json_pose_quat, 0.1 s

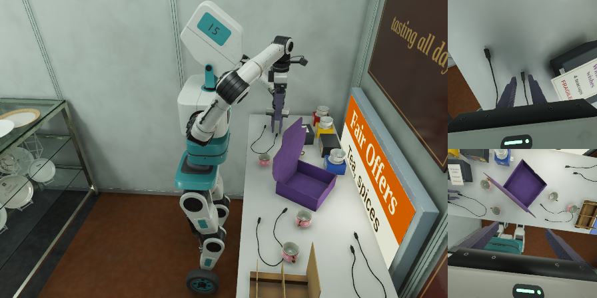R 353 -118 439, 0 0 -100, 0 -100 0, 128. L 392 371 37, 2 6 -100, 98 -21 0, 32. Base. Camera 272 -1260 1030, -10 81 -57, 99 11 -3
{"right": {"position": [0.353, -0.118, 0.439], "rotation": [0.001, -1.000, 0.000, 0.000], "gripper": 0.128}, "left": {"position": [0.392, 0.371, 0.037], "rotation": [0.019, -0.778, -0.628, -0.027], "gripper": 0.032}, "base": [0.000, 0.000, 0.000]}

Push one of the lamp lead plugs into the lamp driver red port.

{"left": {"position": [0.394, 0.371, 0.032], "rotation": [0.020, -0.781, -0.624, -0.027], "gripper": 0.022}}
